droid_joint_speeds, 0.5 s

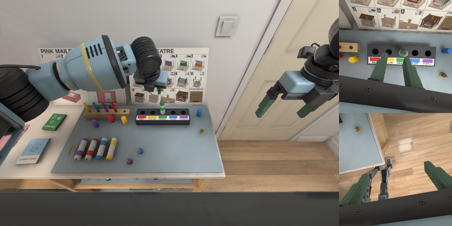R joints 108 66 -76 121 -81 102 -124, 390 -313 1097, 1 1 -100, 0 -100 -1, 110. L joints 101 20 -85 87 63 -84 57, 583 62 1013, 39 -1 -92, -17 -98 -7, 31. Torso joints 479. Base. Head 0 50. Camera 139 -1 1396, 64 0 -77, 0 -100 0

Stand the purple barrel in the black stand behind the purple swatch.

[0.01, 0.00, 0.01, 0.00, 0.00, 0.00, 0.00, 0.00, 0.00, 0.70, -0.18, 0.84, -0.24, 0.15, -0.47, 0.72, -0.002, 0.000, 0.000, 0.000, 0.00, 0.00]
